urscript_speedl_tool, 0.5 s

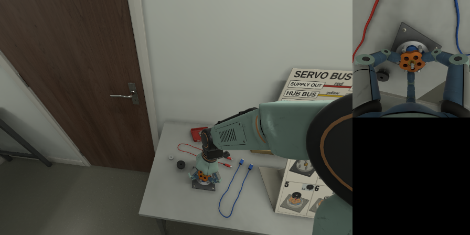R 118 594 286, -4 100 -1, -15 -1 -99, 47, tips 0 -32 133, 28 15 133, -27 15 133. Base. Camera 625, 0 66 75, 100 0 0

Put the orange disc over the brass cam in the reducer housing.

speedl(in_tool([0.000, 0.000, -0.015, 0.00, 0.00, 0.00]), a=5)
rq_move(158)
set_thumb([0.000, -0.012, 0.008])
set_index([0.017, 0.010, 0.010])
set_middle([-0.015, 0.007, 0.007])
set_base([0.000, 0.000, 0.000])
